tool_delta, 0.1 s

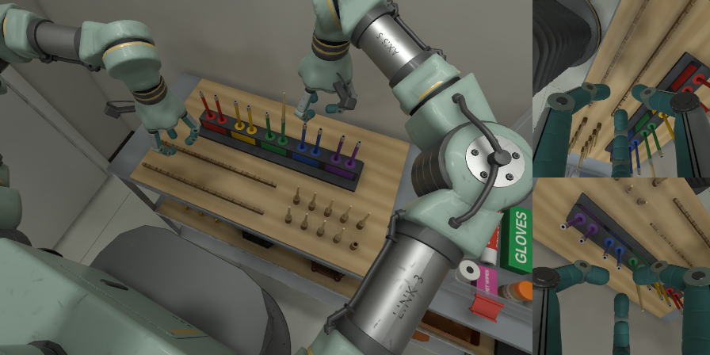R 90 470 404, -1 100 2, -97 -1 22, 30, tips 0 -23 132, 20 11 132, -19 12 132. L -221 534 377, 0 100 0, -58 0 81, 30, tips 0 23 146, 20 -12 147, -20 -12 147. Base. Camera 1565, -3 89 46, 100 4 0

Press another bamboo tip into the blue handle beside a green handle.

R551435529501501485500t500500500i500500500m500499500 L500500500500500500501i500500500m500501500 B500500500
